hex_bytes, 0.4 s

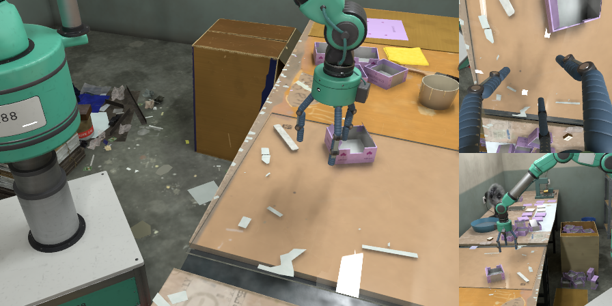R 231 614 844, -1 100 0, 84 1 54, 112. Camera 1483, 0 60 80, 100 0 0

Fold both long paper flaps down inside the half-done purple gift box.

8B3CA38B37FD80A7DE201
